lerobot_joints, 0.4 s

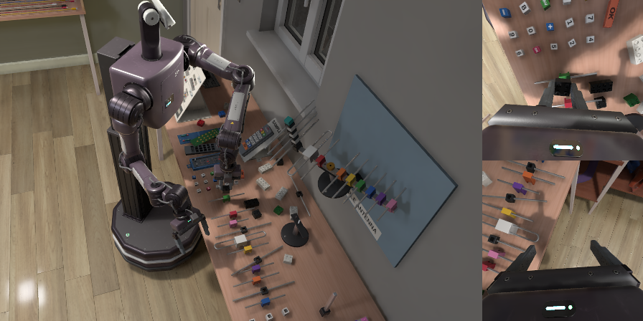R joints -7 -6 36 120 -40 -80 28, 436 -401 108, 45 -18 -88, -39 -92 0, 110. L joints 88 -6 -110 75 -71 3 110, 432 -93 94, 0 0 -100, 89 46 0, 30. Torso joints 747. Base. Camera 797 -1141 1448, -20 66 -73, 92 37 9
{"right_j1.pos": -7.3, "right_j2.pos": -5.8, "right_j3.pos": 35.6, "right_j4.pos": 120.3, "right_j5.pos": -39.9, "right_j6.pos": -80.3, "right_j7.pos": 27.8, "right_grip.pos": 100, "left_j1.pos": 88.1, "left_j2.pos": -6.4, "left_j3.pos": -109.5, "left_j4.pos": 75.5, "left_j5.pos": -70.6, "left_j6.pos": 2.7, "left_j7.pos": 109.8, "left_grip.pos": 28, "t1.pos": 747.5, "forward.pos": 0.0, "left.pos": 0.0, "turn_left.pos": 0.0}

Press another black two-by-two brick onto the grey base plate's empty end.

{"right_j1.pos": -7.2, "right_j2.pos": -5.9, "right_j3.pos": 35.9, "right_j4.pos": 120.2, "right_j5.pos": -40.1, "right_j6.pos": -80.4, "right_j7.pos": 27.8, "right_grip.pos": 100, "left_j1.pos": 91.8, "left_j2.pos": 11.3, "left_j3.pos": -112.1, "left_j4.pos": 100.3, "left_j5.pos": -68.2, "left_j6.pos": -1.9, "left_j7.pos": 117.6, "left_grip.pos": 18, "t1.pos": 747.0, "forward.pos": -0.2, "left.pos": 0.1, "turn_left.pos": 0.0}
